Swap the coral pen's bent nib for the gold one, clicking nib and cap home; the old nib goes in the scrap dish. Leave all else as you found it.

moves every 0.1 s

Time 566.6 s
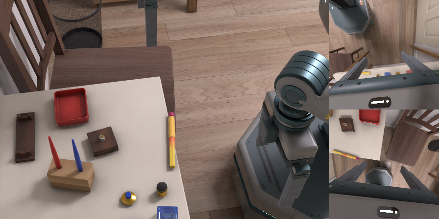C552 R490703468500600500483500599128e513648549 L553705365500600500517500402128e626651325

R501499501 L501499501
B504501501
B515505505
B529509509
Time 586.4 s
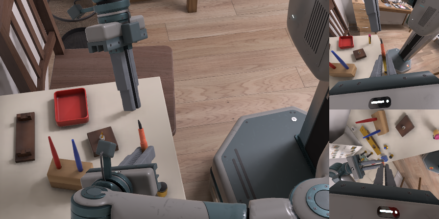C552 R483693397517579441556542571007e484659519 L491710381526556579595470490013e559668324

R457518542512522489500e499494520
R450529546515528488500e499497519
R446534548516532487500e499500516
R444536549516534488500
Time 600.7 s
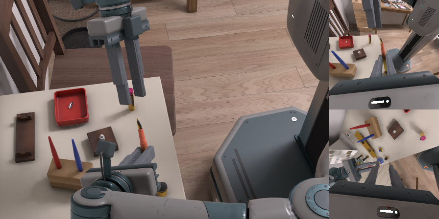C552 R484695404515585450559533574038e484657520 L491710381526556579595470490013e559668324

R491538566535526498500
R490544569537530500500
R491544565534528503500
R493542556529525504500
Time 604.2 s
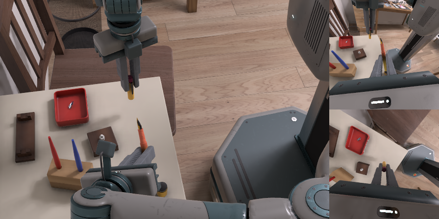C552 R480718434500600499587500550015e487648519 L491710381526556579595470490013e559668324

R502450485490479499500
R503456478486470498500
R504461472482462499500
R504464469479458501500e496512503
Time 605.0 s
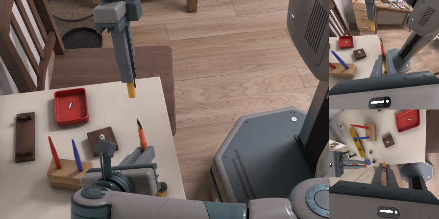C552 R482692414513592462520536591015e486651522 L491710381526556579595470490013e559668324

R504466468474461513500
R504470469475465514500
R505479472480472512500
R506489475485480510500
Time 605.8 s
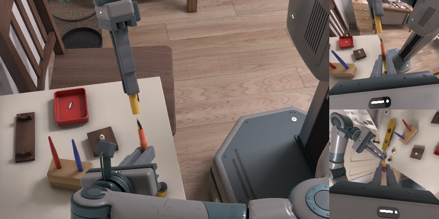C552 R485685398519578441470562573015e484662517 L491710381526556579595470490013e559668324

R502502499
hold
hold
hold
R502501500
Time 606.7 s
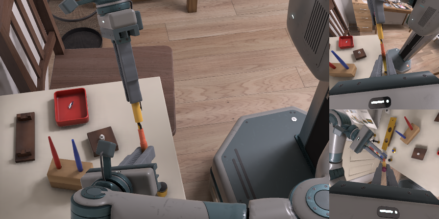C552 R486688396520578441470562573015e484664515 L491710381526556578595470490013e559668324

R504512492
R503509494
R503506495
hold
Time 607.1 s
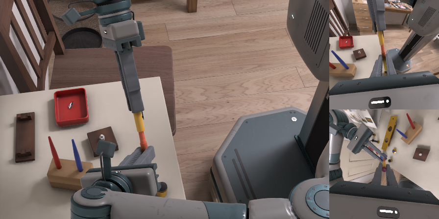C552 R487692393520578441470562572015e484666513 L491710381526556579595470490013e559668324

R502501499
R501500501
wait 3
R502503498
R503506496
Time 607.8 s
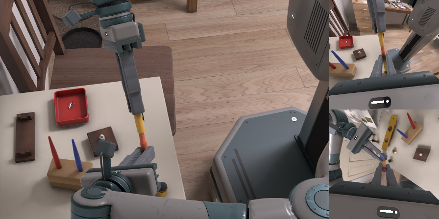C552 R487692393520578441470562572015e484666513 L491710381526556579595470490013e559668324

R504510493
R504510493e501503494
R504510493e501504493
R504509493
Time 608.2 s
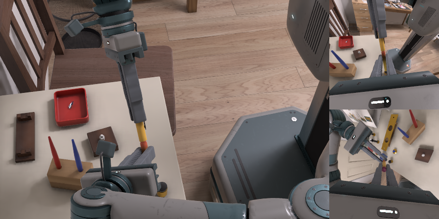C552 R488696390520578441470562572015e484667511 L491710381527556578595469490013e559668324

R503509494
R503509494
hold
hold
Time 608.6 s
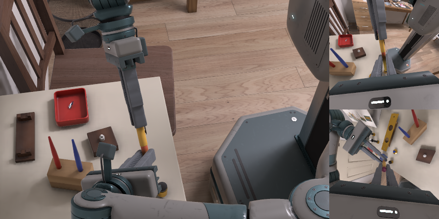C552 R488698389520578441470562572015e484668510 L492711380527557578595469490013e559668324

hold
R502500501
R501497503
R501495505
R501495505
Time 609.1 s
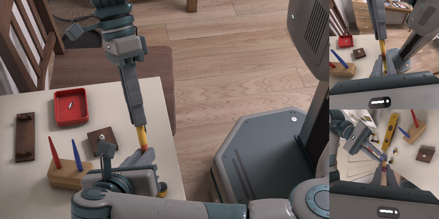C552 R488697389520578441470562572015e484668510 L491711381527556578595469490013e559668324

R501496504
hold
hold
R501498502500500500515
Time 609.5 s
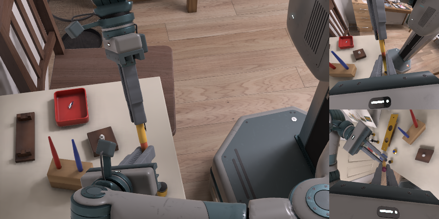C552 R488696390519579441470562573015e484668511 L491710381527556578595470490013e559668324

hold
hold
hold
R500498502499500500520
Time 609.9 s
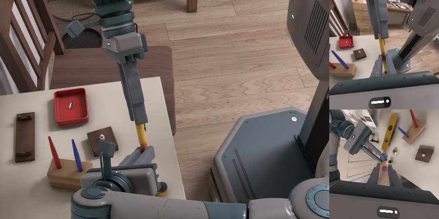C552 R488696390519579441470562573045e484667511 L491710381526556579595470490013e559668324

R499495504
R498490509
R496481517500500500500
R493473526501500500500
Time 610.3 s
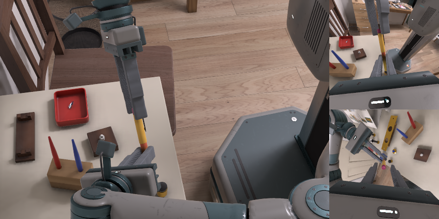C552 R487693393519578441470562572050e484666513 L491710381526556579595470490013e559668324

R490471539502500500500 L502500503498500501500
R487474552503500501500 L502501506495500501500
R485484564504500501500 L505505513487500504500
R483491573505500502500 L507509521478499506500
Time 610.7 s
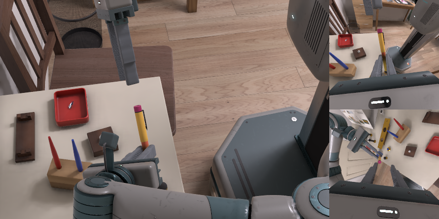C552 R482685410518580443470559575050e483662524 L492712383525563574595471492013e560667324

R482497577506499502500e500497556 L510514530468499509500
R482499578506499502500 L511516535460498512500
R484500571506499502500 L512518538456498513500
R486500561506500501500 L512518537455498514500e482443531
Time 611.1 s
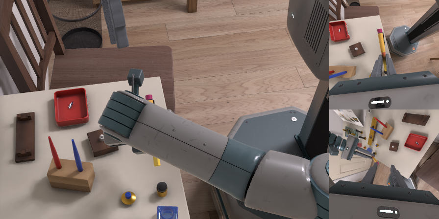C552 R476685435516584448468554578050e484661544 L496718395514591538598483505013e561653326

R491500542 L511521533460498513500e474448538
R494500525503500500500 L509525527466499511500e469458542
R498500511 L507534519477499508500e470479534
L505541511486499505500
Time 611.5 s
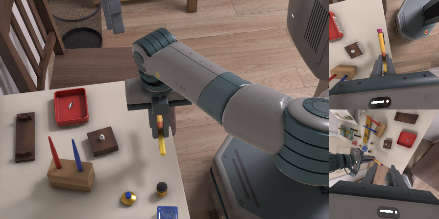C552 R474685444516586451468552579050e485662551 L499727404501600502599499510013e553638339

L503543505
L502540502
L501530500500500500500
L501520500
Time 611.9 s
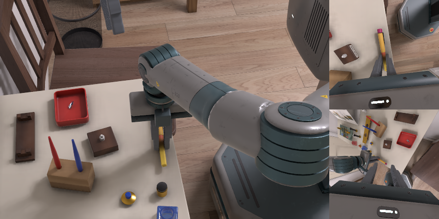C552 R474685443516586451468551580050e485661551 L499740404500600499599500511013e547642341

L501510500
L501505501
hold
hold
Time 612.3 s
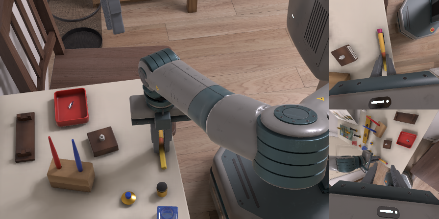C552 R474685444516586451468551580050e485661551 L499742404500600499599500510013e546644341

hold
L501499500500500500521
hold
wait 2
L501498501
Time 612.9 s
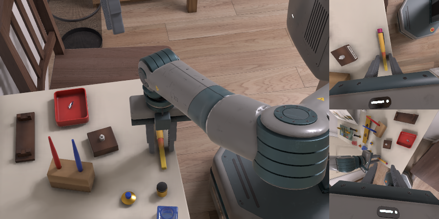C552 R474685444516586451468551580050e485661551 L499742404500600499599500510034e546644341

L501493501
L501485501
L501470500
L501456500e511477502
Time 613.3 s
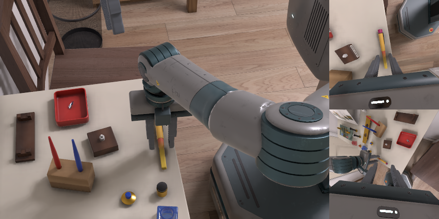C552 R474685444516586451468551580050e485661551 L499737404500600499599500510034e547642341

L501442500
L501436501
L501439501
L501447500
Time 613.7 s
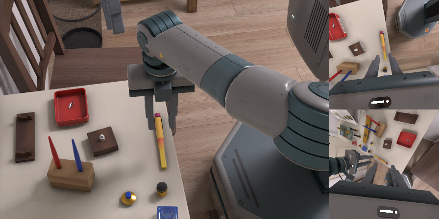C552 R474685444516586451468551580050e485661551 L499717404500600499599500510034e553633342

L501463500
L501477500
hold
hold
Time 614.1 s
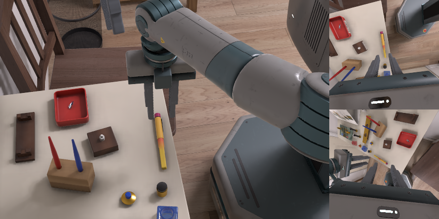C552 R474685444516586451468551580050e485661551 L499709404500600499599500510034e555629342

hold
hold
hold
hold
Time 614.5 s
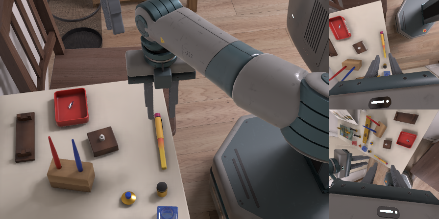C552 R474685444516586451468551580050e485661551 L499709404500600499599500510034e555629342

hold
hold
hold
hold
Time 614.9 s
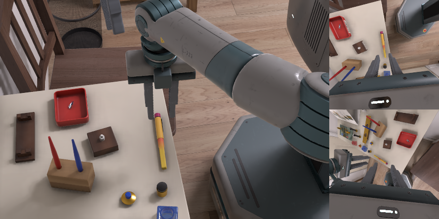C552 R474685444516586451468551580050e485661551 L499709404500600499599500510034e555629342

done
